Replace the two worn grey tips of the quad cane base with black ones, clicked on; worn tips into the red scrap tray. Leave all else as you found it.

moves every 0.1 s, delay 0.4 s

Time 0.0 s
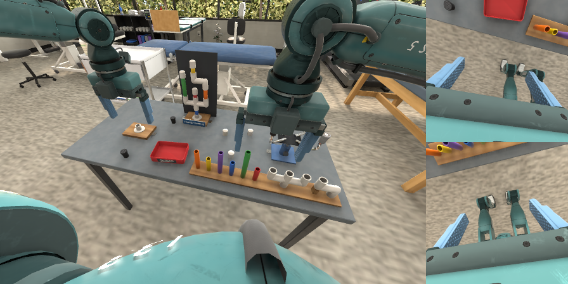C544 R528561305500600500597500476110e598519282 L440569344500600499597499477110e393498288 E513544

hold
E490500
E466500
E432500
E399500
E376500
E369500
E380500
E407500
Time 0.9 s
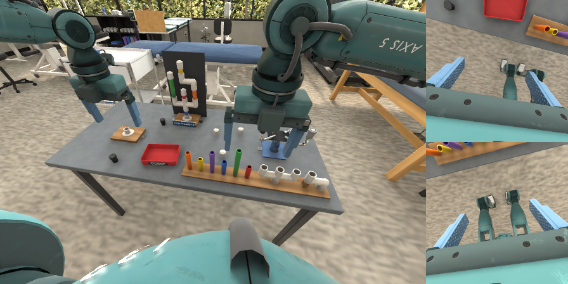C544 R511561309500600500600500498110e584519303 L416569328501600499600499498110e383498263 E501544

E443500
hold
hold
hold
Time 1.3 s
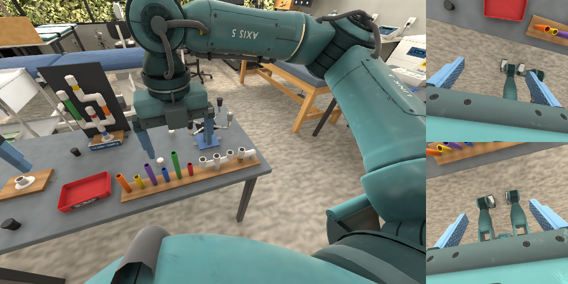C544 R473561306499600500590500543110e542519333 L381569280501600500590499544110e380498207 E474544

hold
hold
hold
hold
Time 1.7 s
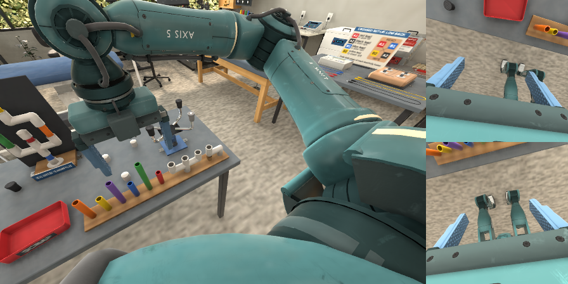C544 R462561301499600500583500556110e527519338 L374569263501600500583499556110e384498190 E466544

B503503504
B508508512
B514514520
B519518528
B523523535
B527528541
B531532547
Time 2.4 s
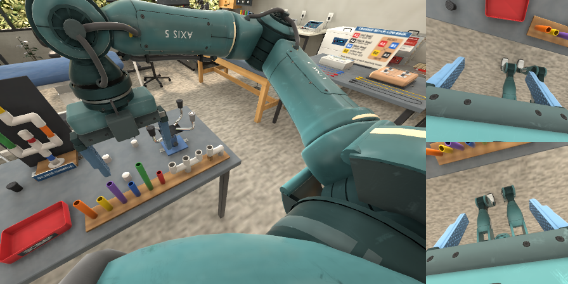C544 R462561301499600500583501556110e524519339 L374568263501600500583500556110e382498190 E466544

B534535551
B536538555
B537540558
B537541559
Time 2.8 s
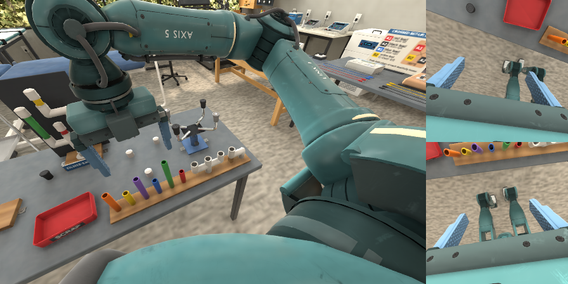C544 R462561301499600500583500556110e527519338 L374568263501600500583499556110e384498190 E466544

B538541560
B538540558
B537538557
B535536554
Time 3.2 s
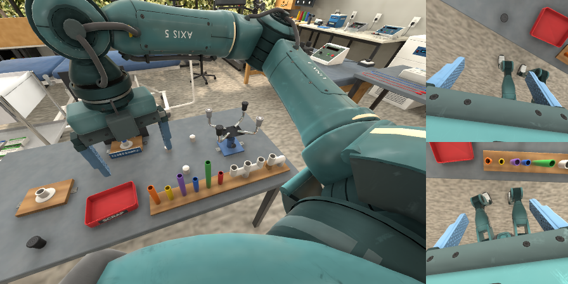C544 R462561301499600500583500556110e521519339 L374569263501600500583499556110e382498188 E466544

B531533549
B529530544
B525526538
B521521531
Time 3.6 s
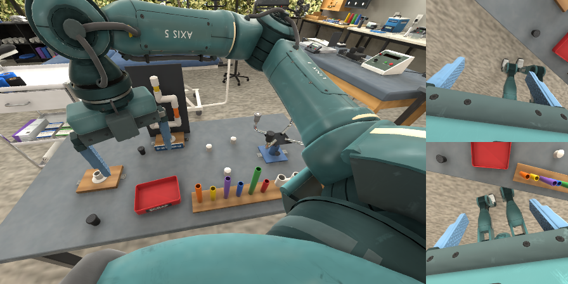C544 R462561301500600500583500556110e522519339 L374569263501600500583499556110e382498188 E466544

B516516524
B511511516
B505505508
hold
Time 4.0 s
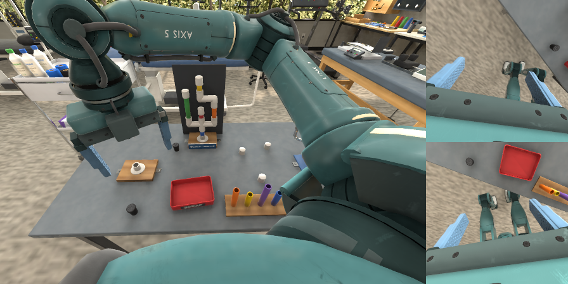C544 R462561301500600500583500555110e527519338 L374569263501600500583499556110e384498190 E466544

hold
hold
hold
R506501505500501500460
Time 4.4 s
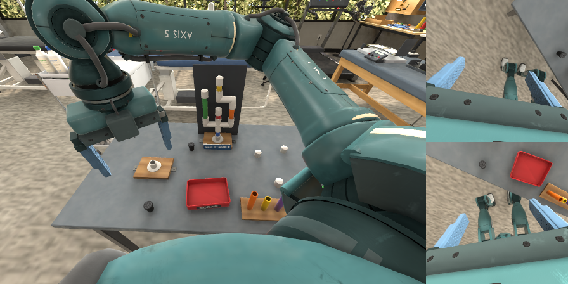C544 R462561301500600500583500555110e527519338 L374569263501600500583499556110e384498190 E466544

R515503512500503500460
R527506522500505500460
R537508530500507500460
R543508533500508500464
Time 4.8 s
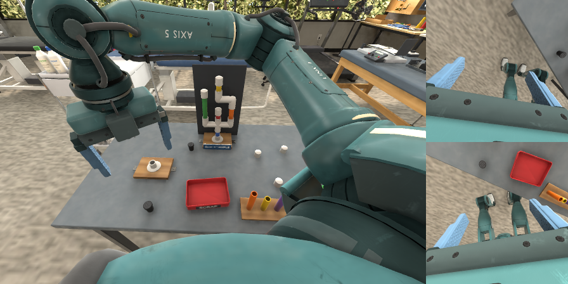C544 R463561302500600500583500555110e528519338 L374569263501600500583499556110e384498191 E466544

R546508532500508500500
R547509532500509499500e557510495
R547509531500509499500
R547509530500508499500
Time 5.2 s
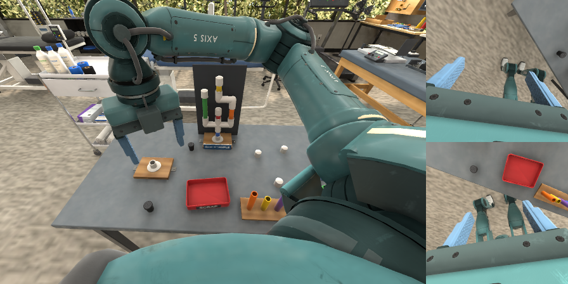C544 R477564313499600500588501547074e546523341 L374569263501600500583499556110e384498190 E466544

R548509529500508500500
R548509529500509500500
R549509528500509500500
R549509527500508499500
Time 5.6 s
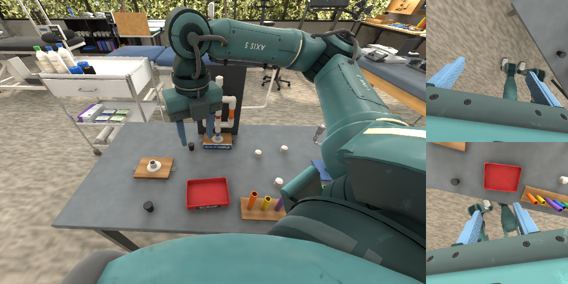C544 R494567324499600500593501537056e570529338 L374569263501600500583499556110e384498190 E466544

R550509527500508499500
R550509526500508499500
R550509525501509500500
R550509524501509500500
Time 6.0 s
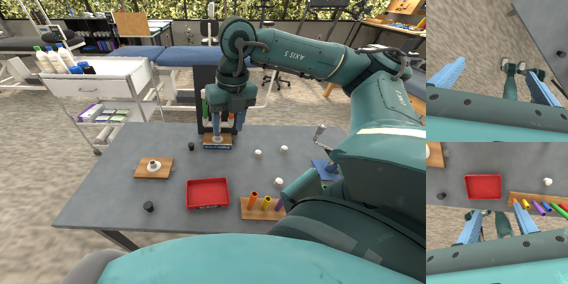C544 R515571336499600500597501526056e590535327 L374569263501600500583499556110e384498190 E466544

R551509523500509499500
R552509523500508499500
R552509522500508500500
R553509521500509500500e514506477 Le500500501
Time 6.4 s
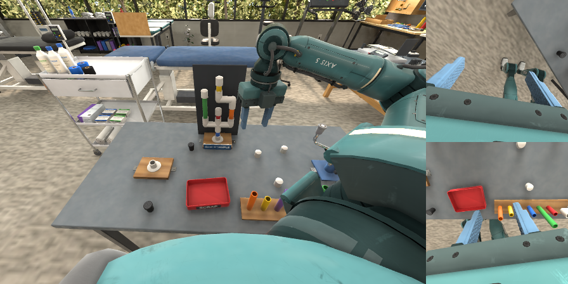C544 R539576348499600500599501512056e604538314 L374569263501600500583499556110e384498190 E466544

R552509520500509499500
R552509519501508499500
R553509518501508499500
R554508517500509500500
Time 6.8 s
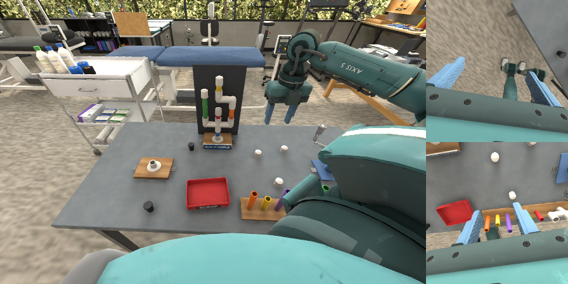C544 R558579356499600500600501501056e611539303 L374569263501600500583499556110e384498190 E466544

R554509517500509500500
R553509515501508499500e501502495
R550508513501508499500e501503498
R539506510500506500500
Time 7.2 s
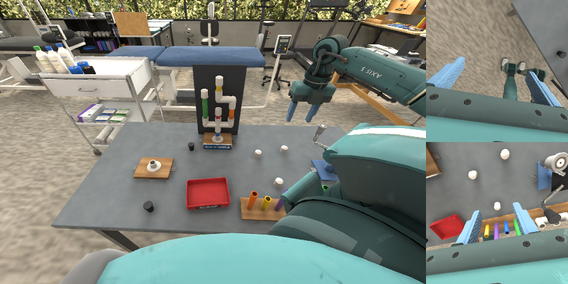C544 R583583364499600499599500487056e614540297 L374569263501600500583499556110e384498190 E466544

R526504506500504500500
R512502503
hold
hold
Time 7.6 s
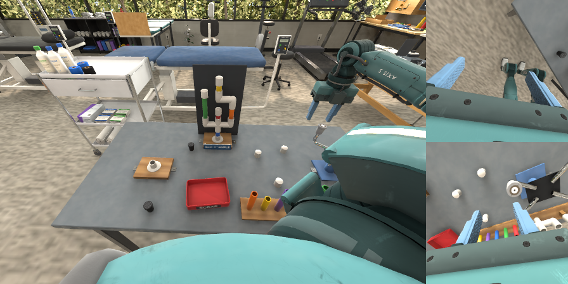C544 R603586369499600499597501477056e615541296 L374568263501600500583499556110e384498190 E466544

hold
R501507501
R502516503500500499490
R502525503
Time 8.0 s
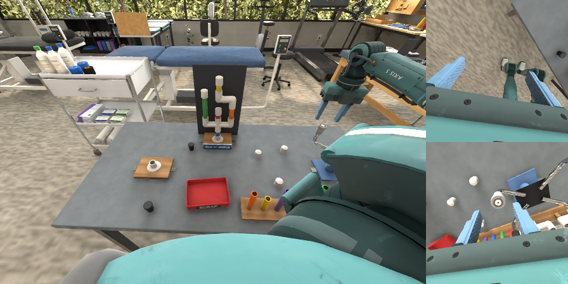C544 R607587370500600500597500475056e615540296 L374568263501600500583499556110e384498190 E466544

R501528502
R501526500
R500521500
R500512500
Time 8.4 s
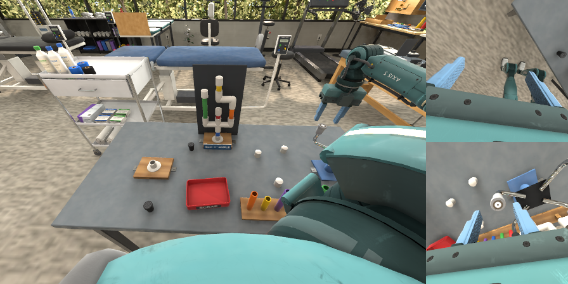C544 R607593371500600500597499475047e615540296 L374568263501600500583499556110e384498190 E466544

hold
R500500500
R500500500500500500460
R500500500500500500460
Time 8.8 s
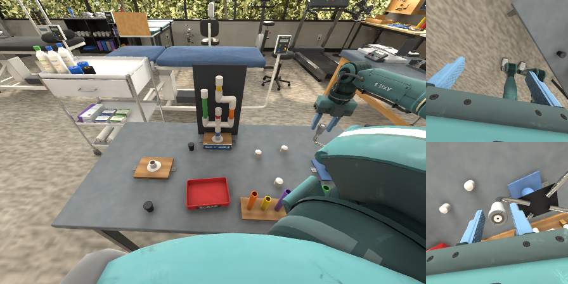C544 R607602371501600500597499475046e615540297 L374568263501600500583499556110e384498190 E466544

R500500500500500500460
hold
hold
hold
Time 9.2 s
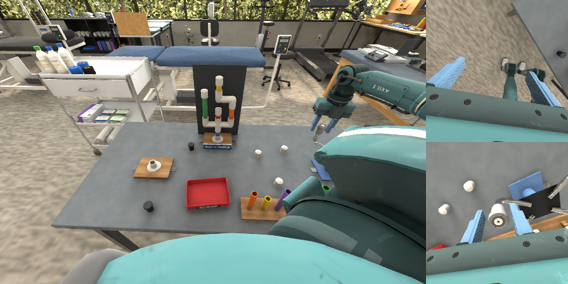C544 R608602371501600500597499475037e615540297 L374568263501600500583499556110e384498190 E466544

R498499500
R498496500
R498491500
R498484500
R498477500
R498473500e499502499
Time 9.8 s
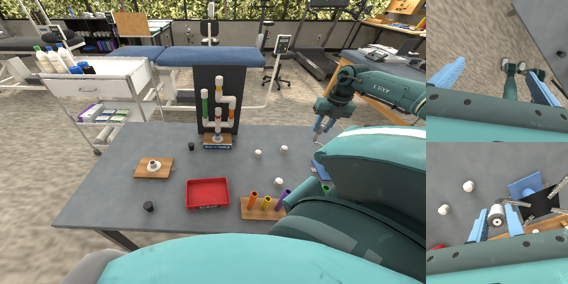C544 R608601371501600499597499475029e614540296 L374568263501600500583500556110e384498190 E466544

R498474500501500501509e500503500
R500482500
R501488500
R501493500
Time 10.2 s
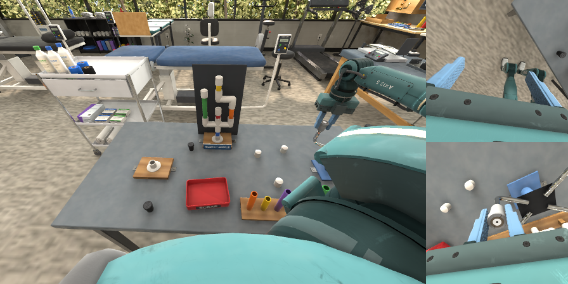C544 R607595371501600500597499475029e615540297 L374568263501600500583499556110e384498191 E466544

hold
R500500500
hold
hold
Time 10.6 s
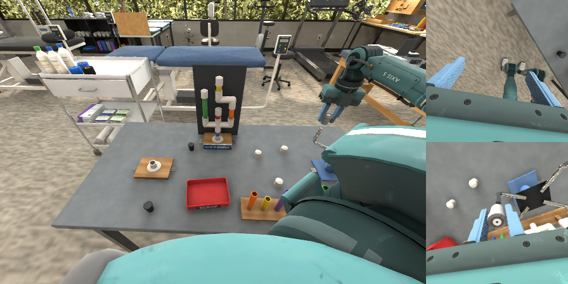C544 R607589371500600500597500475030e615541296 L374569263501600500583499556110e384498191 E466544

hold
R493503497
R485506493
R472510487
R462514483
R456517480e502503493
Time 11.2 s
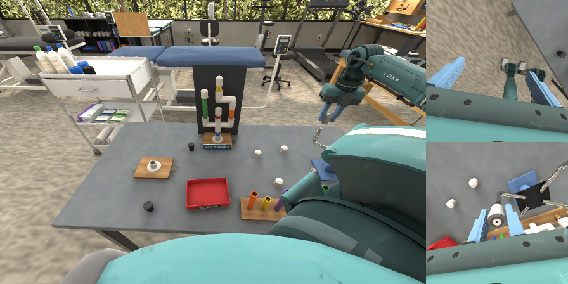C544 R605590370500600500597500475030e615541296 L374569263501600500583499556110e384498190 E466544

R454517479e501503497
R452517478e500501500
R453517478e498499504
R452518478e496500509
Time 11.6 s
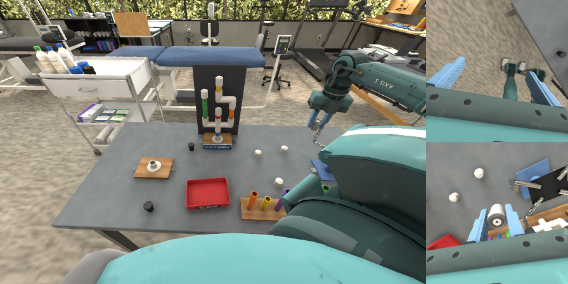C544 R590596363501600500597500475030e616541293 L374569263501600500583499556110e384498190 E466544

R452518479
R453518479499500500500
R454517479
R453517478
